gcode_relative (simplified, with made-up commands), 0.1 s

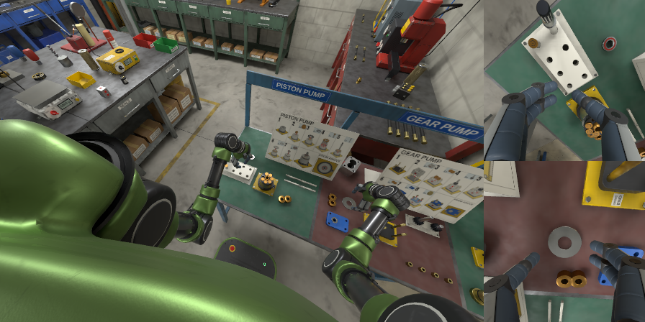R 584 -407 881, 0 0 -100, -99 -16 0, 76, tips 0 -47 145, 12 47 147, -12 46 147. L 513 205 956, 0 -1 -100, 75 -67 1, 21, tips 0 20 146, 12 -19 147, -12 -18 146. Base. Camera 97 26 1700, 49 21 -85, 39 -92 0

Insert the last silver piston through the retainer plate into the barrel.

T1 G91 G1 X0.0 Y0.0 Z0.0 A0.0 B0.0 C0.0 S75.8
T2 G91 G1 X-0.2 Y21.5 Z-7.2 A0.0 B0.0 C0.0 S21.3
